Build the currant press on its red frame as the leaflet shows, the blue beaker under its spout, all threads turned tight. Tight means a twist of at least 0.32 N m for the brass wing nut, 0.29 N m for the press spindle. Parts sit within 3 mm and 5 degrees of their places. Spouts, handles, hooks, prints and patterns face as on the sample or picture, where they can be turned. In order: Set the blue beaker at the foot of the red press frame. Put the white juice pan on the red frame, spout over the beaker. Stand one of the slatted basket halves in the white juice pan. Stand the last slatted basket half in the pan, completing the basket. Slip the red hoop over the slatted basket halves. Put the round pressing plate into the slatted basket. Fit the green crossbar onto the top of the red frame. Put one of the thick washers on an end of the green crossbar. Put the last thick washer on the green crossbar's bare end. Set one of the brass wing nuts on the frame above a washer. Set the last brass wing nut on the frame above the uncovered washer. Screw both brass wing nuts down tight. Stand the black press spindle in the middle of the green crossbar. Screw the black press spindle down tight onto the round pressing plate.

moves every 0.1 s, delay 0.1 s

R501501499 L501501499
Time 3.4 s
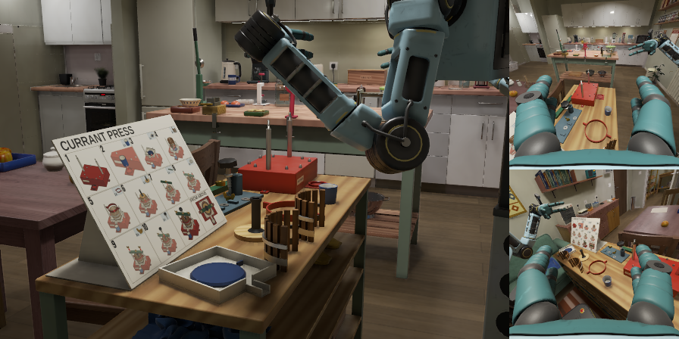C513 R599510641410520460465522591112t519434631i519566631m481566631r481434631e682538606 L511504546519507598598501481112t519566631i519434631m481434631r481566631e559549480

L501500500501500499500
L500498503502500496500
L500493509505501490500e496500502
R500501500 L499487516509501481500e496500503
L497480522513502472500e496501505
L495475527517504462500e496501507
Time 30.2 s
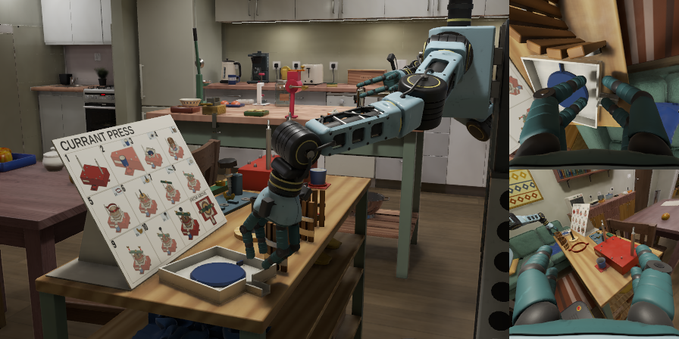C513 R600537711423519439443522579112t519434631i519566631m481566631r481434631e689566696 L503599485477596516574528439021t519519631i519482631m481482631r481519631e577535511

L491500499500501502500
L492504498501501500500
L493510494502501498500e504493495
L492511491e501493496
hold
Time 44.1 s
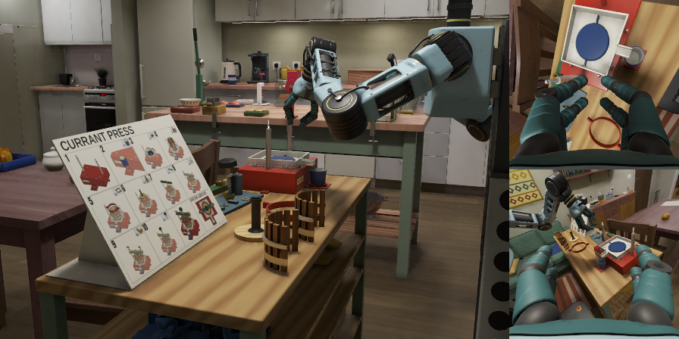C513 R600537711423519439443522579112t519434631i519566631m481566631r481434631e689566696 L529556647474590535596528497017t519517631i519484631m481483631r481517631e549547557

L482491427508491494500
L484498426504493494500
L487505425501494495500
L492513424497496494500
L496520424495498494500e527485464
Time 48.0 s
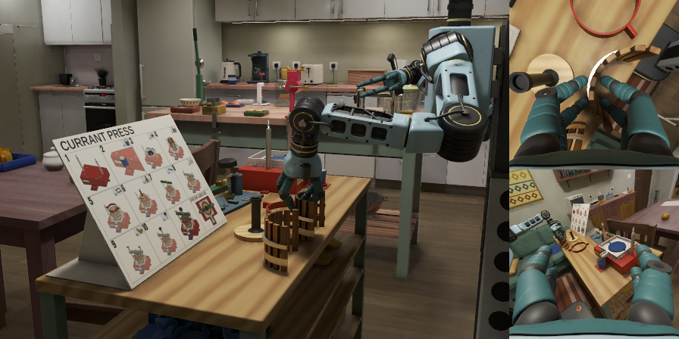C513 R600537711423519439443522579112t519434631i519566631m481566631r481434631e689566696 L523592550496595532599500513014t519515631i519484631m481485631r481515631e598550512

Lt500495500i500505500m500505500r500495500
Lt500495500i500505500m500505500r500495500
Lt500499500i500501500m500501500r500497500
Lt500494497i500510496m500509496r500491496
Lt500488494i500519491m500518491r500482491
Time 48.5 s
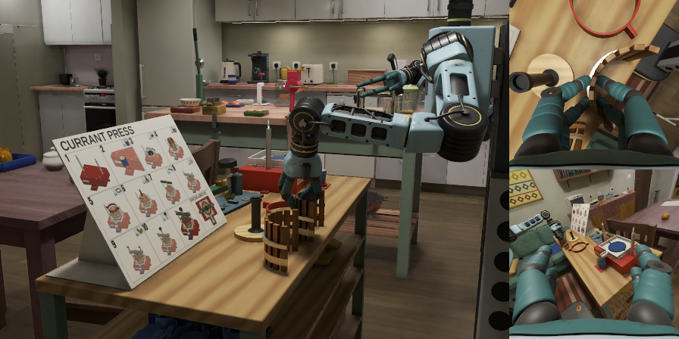C513 R600537711423519439443522579112t519434631i519566631m481566631r481434631e689566696 L523592550496595532599500513006t519510632i519488632m481489632r481511632e598550512

Lt500484491i500525486m500524486r500476486
Lt500485492r500477487
hold
Li500523487m500522488
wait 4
L499501499
hold
hold
L499494500
L498487504
L496476519
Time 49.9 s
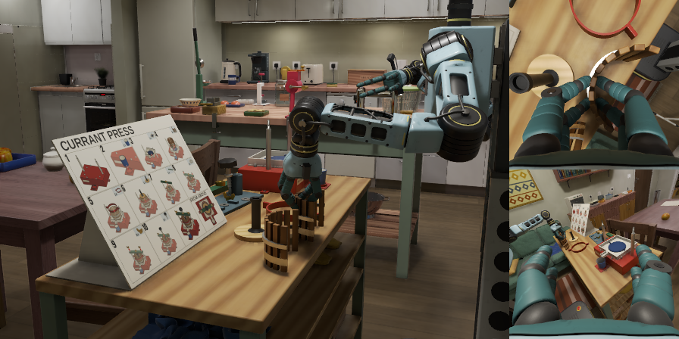C513 R600537711423519439443522579112t519434631i519566631m481566631r481434631e689566696 L523592550496595532599500513002t518508630i519490631m481491631r481509631e598550512

L494468535500500501500
L493464549500500502500e468483498
L493464557501500503500
L495467560501501503500
L497470561502501504500e455484510
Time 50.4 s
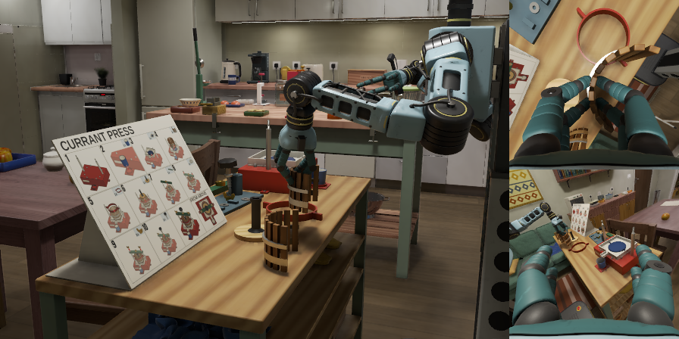C513 R600537711423519440443522579112t519434631i519566631m481566631r481434631e689566696 L521578567494595531599502513002t518508630i519490631m481491631r481509631e589546511

L500473561503500504500e454494520
L502475563504500504500
L503476565504501504500
L505477566504501504500
L507477567504501503500
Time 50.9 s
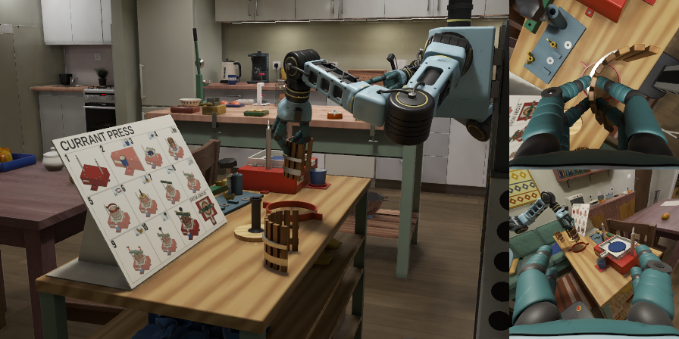C513 R600537711423519440443522579112t519434631i519566631m481566631r481434631e689566696 L520566596489594534599507513002t518508630i519490631m481491631r481509631e572543518

L509478568504501502500
L511479568504501500500e453502571
L512481568503501499500e456493573
L512482567502501498500t500487494e460486575
L511483567501501497500e464480578
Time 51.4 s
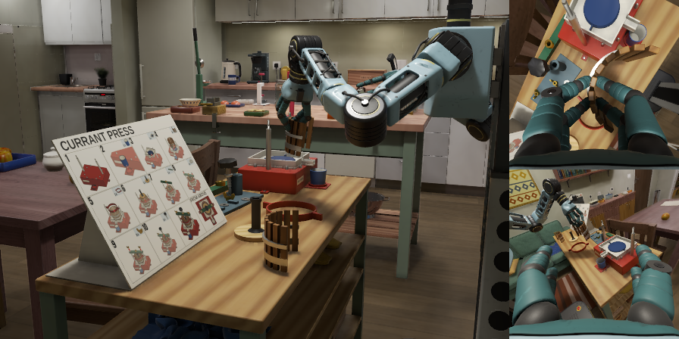C513 R600537711423519440443522579112t519434631i519566631m481566631r481434631e689566696 L524556627487592537599509512002t518508630i519490631m481491631r481509631e555546540

L507485568500501497500e471477582
L501488569500501496500e479476586
L491497568499501496500
L481507564498501496500
L469521553
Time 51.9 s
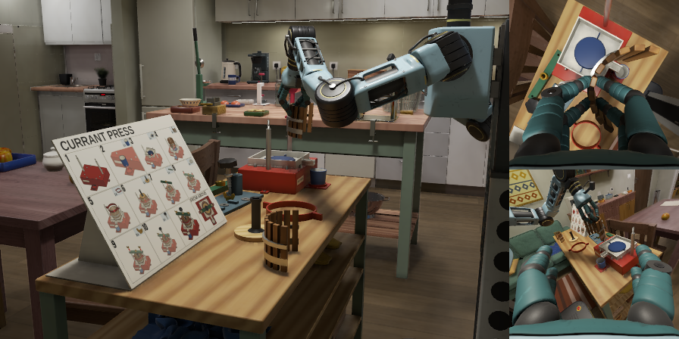C513 R600537711423519440443522579112t519434631i519566631m481566631r481434631e689566696 L526550658493593536599503511002t518508631i519490631m481491631r481509631e544539569

L461533542499500498500
L458541528499500499500
L461544517
L469538508500500500500
L478530502
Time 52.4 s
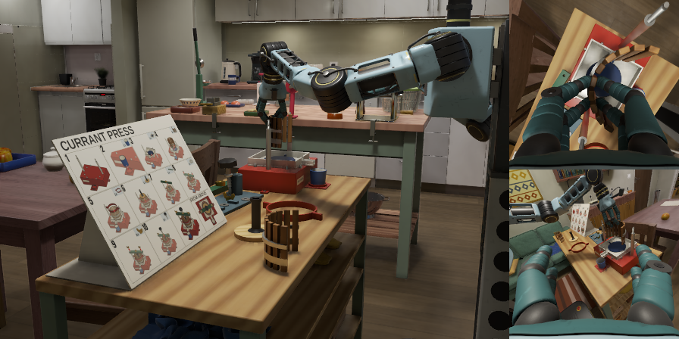C513 R600537711423519440443522579112t519434631i519566631m481566631r481434631e689566696 L509563677498595532600499510002t518508631i519490631m481491631r481509631e546533589

L488518499
hold
hold
hold
hold
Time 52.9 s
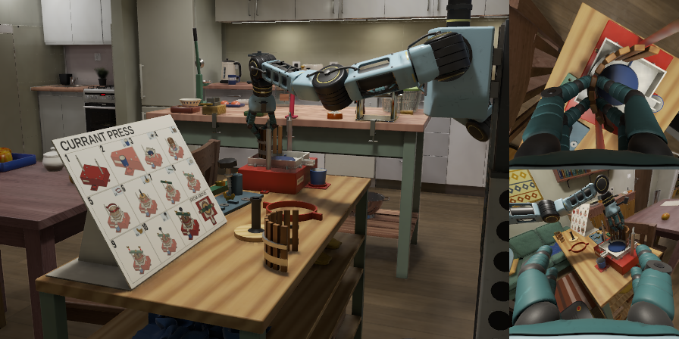C513 R600537711423519440443522579112t519434631i519566631m481566631r481434631e689566696 L503571679497595532600499510002t518508631i519490631m481491631r481509631e547532593

L504504496501501500500
L506508495501502499500
L505511495
L504512496
Li499524486m499522488
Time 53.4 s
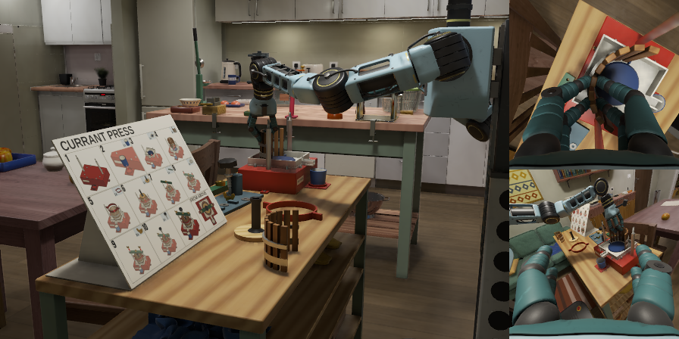C513 R600537711423519439443522579112t519434631i519566631m481566631r481434631e689566696 L504574678498594533600499508002t518508631i519490631m481491631r481509631e547534592

L502504498
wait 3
L501503497t500493497i500512494m500511495r500488494
Lt500499500i500499500m500499500r500500501
Lt500502500i500498500m500498500r500502500
L502501498t500504500i500496500m500496500r500504500
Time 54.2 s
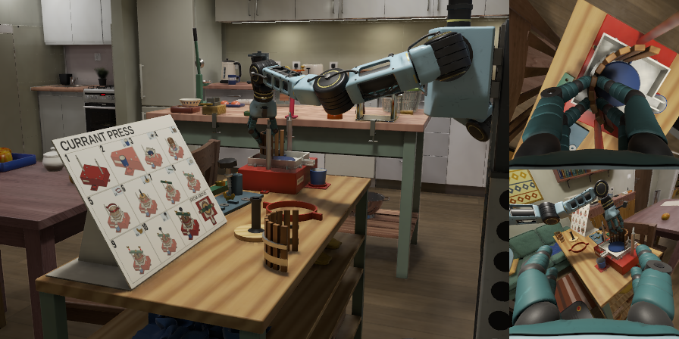C513 R600537711423519439443522579112t519434631i519566631m481566631r481434631e689566696 L504575678498594533600499508003t518509631i519489631m481490631r481510631e547535592

L502491498t500511500i500490500m500490500r500511500
L502476497t500512500i500490500m500490500r500512499
L504459493t500508500i500493500m500493500r500508500
L506448486501499500500r500503500
L509443473501494500500
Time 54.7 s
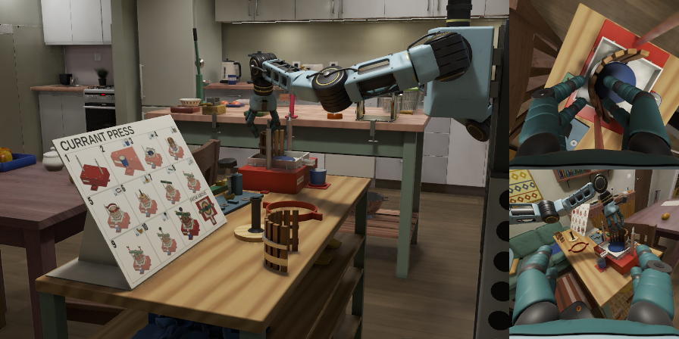C513 R600537711423519439443522579112t519434631i519566631m481566631r481434631e689566696 L505568678498594533600499508026t518521631i519479631m481480631r481521631e546532592

L511445458501490500500t500499500
L512454443502486501500
L512465433503483502500
L510475427503480503500e497503453
L509483424503478504500e501503450
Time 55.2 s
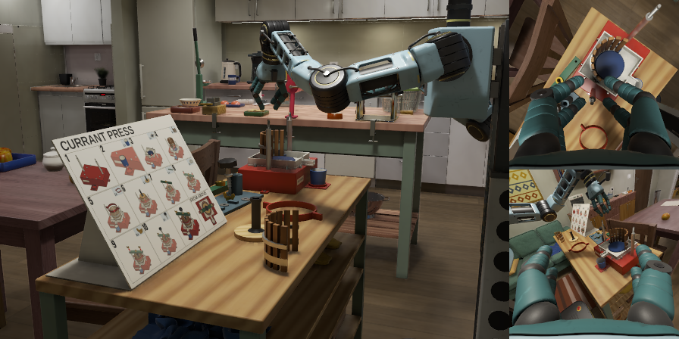C513 R600537711423519439443522579112t519434631i519566631m481566631r481434631e689566696 L509545659490593535597501524026t518521631i519479631m481479631r481521631e543533575

L507489422503475504500
L506494421503472504500
L504497421503468503500
L502500421503465502500
L500502421503462501500
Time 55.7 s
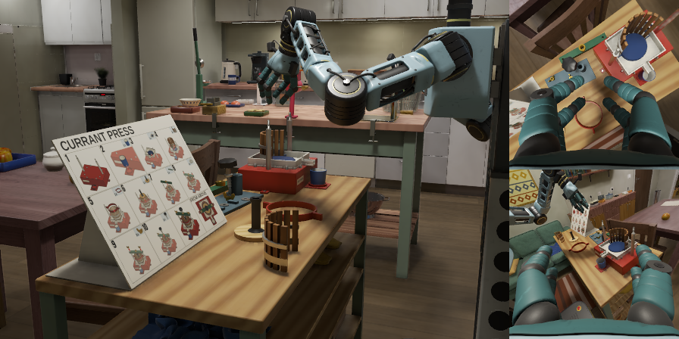C513 R600537711423519439443522579112t519434631i519566631m481566631r481434631e689566696 L511538626469590531580507560026t518521631i519479631m481479631r481521631e548537545

L499504422502460501500
L498506422502459499500
L497508423502458498500
L497511422502458497500
L496513422501459496500
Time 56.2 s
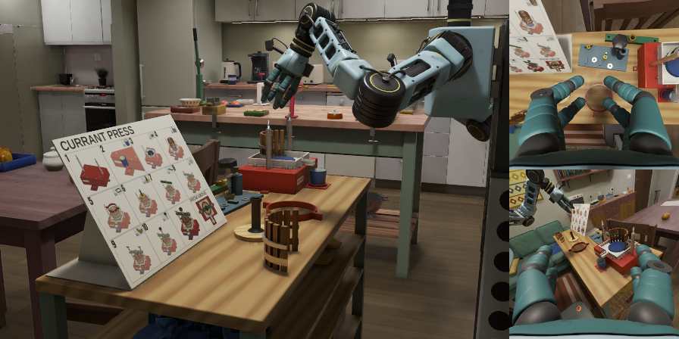C513 R600537711423519439443522579112t519434631i519566631m481566631r481434631e689566696 L510538592454588511532505595026t518521631i519479631m481479631r481521631e561534523

L496515421501460495500e515494485
L496517420502461495500e515496488
L495521421502463495500e516498489
L494526424503466495500e516502491
L494533428503470495500e513509496
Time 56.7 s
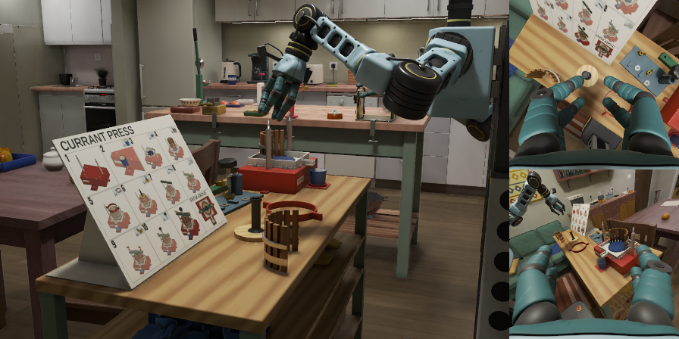C513 R600537711423519439443522579112t519434631i519566631m481566631r481434631e689566697 L507542559460591487473502596026t518521631i519478631m481479631r481521631e574530511

L495539432503473495500e512515499
L498547438503477495500e514519501
L501554444502479496500e516521502
L504560454502482498500e519522503
L506560464501485499500
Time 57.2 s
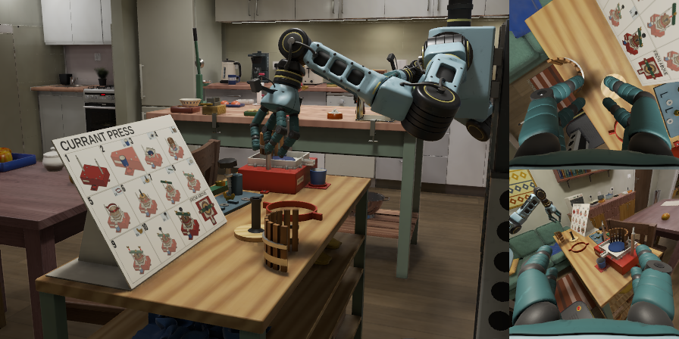C513 R600537711423519439443522579112t519434631i519566631m481566631r481434631e689566696 L506560530475594478438501578026t518521631i519478631m481479631r481521631e583541510

L507551475500489500500
L506539484500492501500
L504524491
hold
hold
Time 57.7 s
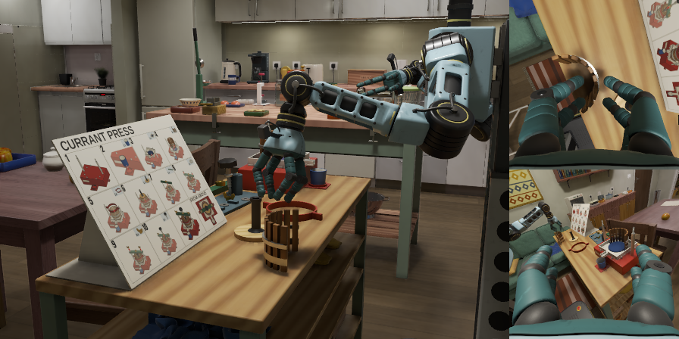C513 R600537711423519439443522579112t519434631i519566631m481566631r481434631e689566697 L509580520478595476425500567026t518521631i519478631m481479631r481521631e591549512

hold
L497509499
L496516500
L496524501
L498528501
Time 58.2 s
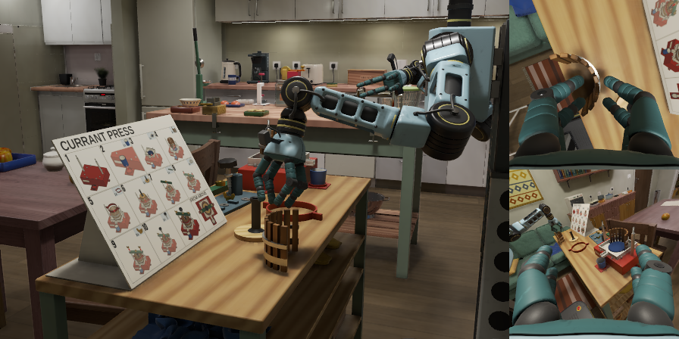C513 R600537711423519439443522579112t519434631i519566631m481566631r481434631e689566697 L509582520478594475425500566026t518521631i519478631m481479631r481521631e591550513

L499527500500500500500e503503501
L499522499
L499514498
hold
hold
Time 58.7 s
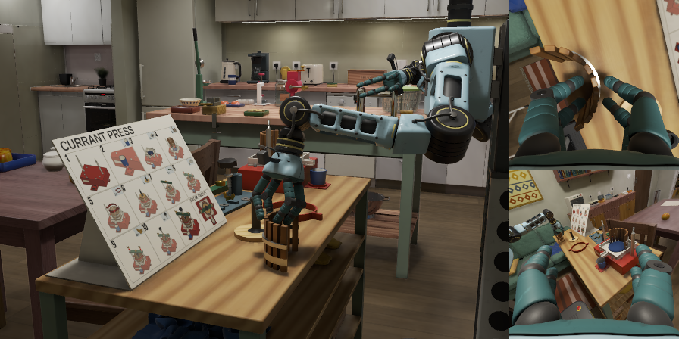C513 R600537711423519439443522579112t519434631i519566631m481566631r481434631e689566697 L508592520478594475425500566026t518521631i519478631m481479631r481521631e592552513

hold
Lt500496500i500505500m500505500r500495500
hold
Lt500496500i500505500r500495500
Lt500496500i500505500m500505500r500495500
Lt500496500i500505500m500505500r500495500
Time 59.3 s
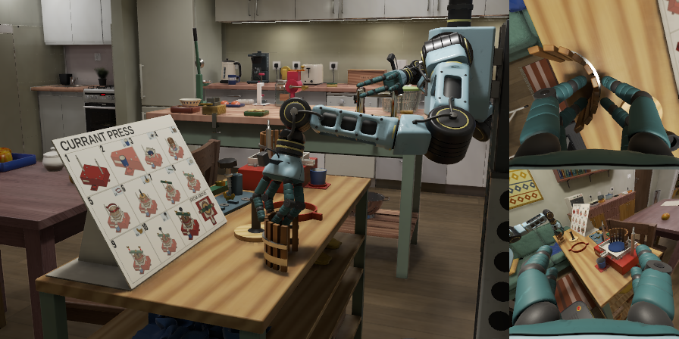C513 R600537711423519439443522579112t519434631i519566631m481566631r481434631e689566697 L508592520478594475425500566018t518517631i519483631m481483631r481517631e593552514

Lt500496500i500505500r500495500
Lt500496500i500505500m500505500r500495500
Lt500496500i500505500m500505500r500495500
Lt500496500i500505500m500505500r500494500
L499502499t500498499i500504498m500504498r500495498
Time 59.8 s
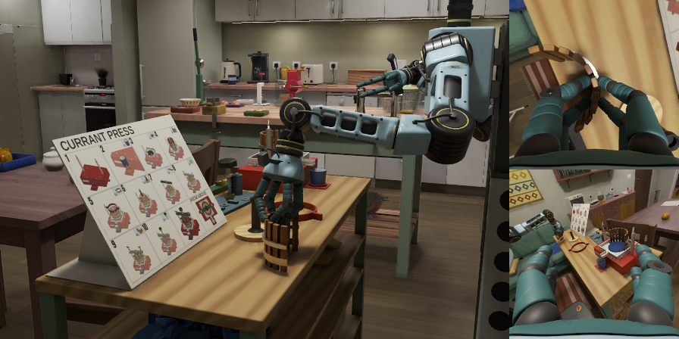C513 R600537711423519439443522579112t519434631i519566631m481566631r481434631e689566697 L508592520478594475425500566006t518511631i519489632m481489631r481511632e593552514

Lt500493497i500513494m500513494r500487494
Lt500487493i500522488m500521488r500479488
Lt500485493i500523487m500523487r500476487
Lt500486493r500477487
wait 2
L497494501500501500500
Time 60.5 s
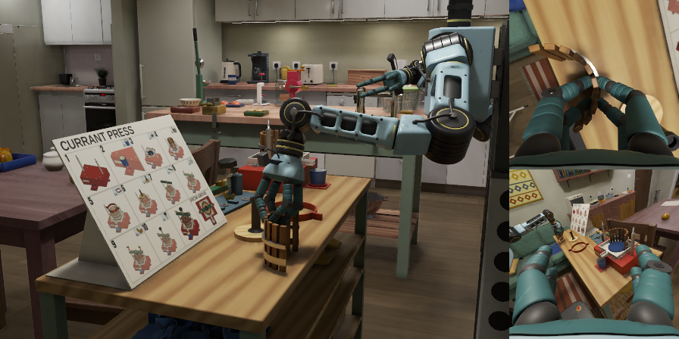C513 R600537711423519439443522579112t519434631i519566631m481566631r481434631e689566697 L508593520478594475425500566002t518509630i519491631m481490631r481509631e593552514

L495484504500502500500
L488470514500507500500
L482459525500511501500
L479451536499516501500e469477498
L480448542499520502500e467473498
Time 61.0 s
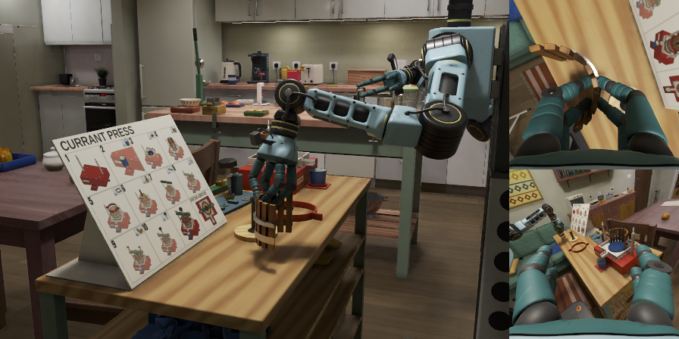C513 R600537711423519440443522579112t519434631i519566631m481566631r481434631e689566697 L504581527475594477432500573002t518509630i519491631m481490631r481509631e588549513

L485448546499524503500
L491449549499527504500
L498452552498530505500
L504456553498533505500
L509461554498536504500e476482507
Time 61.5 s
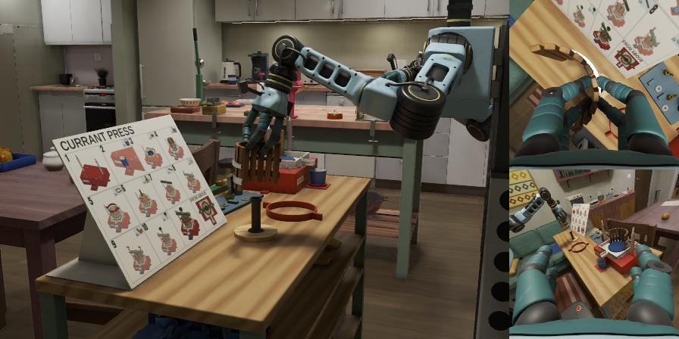C513 R600537711423519440443522579112t519434631i519566631m481566631r481434631e689566697 L498557550463592486465500594002t518509630i519491631m481490631r481509631e577539513

L513466552498538504500e477483508
L515472550498539503500e476487511
L517476548498540503500e476488512
L518480546498540502500e474491516
L518482545498540502500e471498522
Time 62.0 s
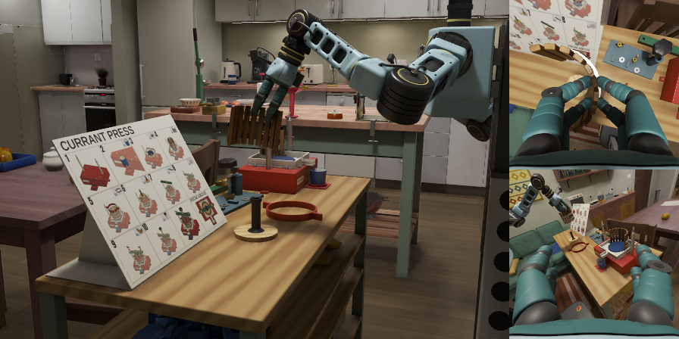C513 R600537711423519440443522579112t519434631i519566631m481566631r481434631e689566696 L503542575455589506522505597002t518509630i519491631m481490631r481509631e571532514

L519485545498540502500e468503528
L519487545498540502500e466500530
L519489546497540501500e463501536
L519490546497540501500e461499540
L520491548497541500500e459499547
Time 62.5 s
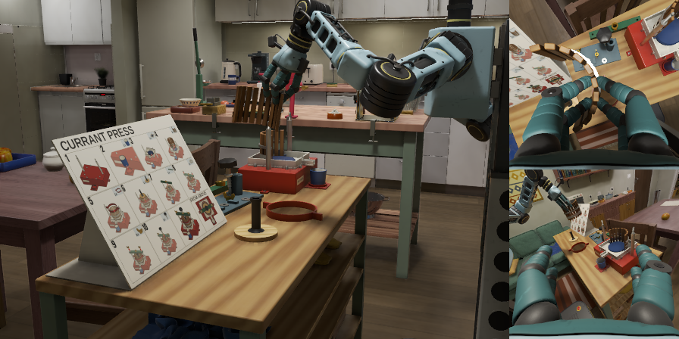C513 R600537711423519440443522579112t519434631i519566631m481566631r481434631e689566696 L512535597463589526574511567002t518509630i519491631m481490631r481509631e563529519

L521493549497541499500e460495548
L521495552497540499500e460493554
L522498553497540499500e462489557
L522501557497540498500e464489562
L522505560497540497500e466489573
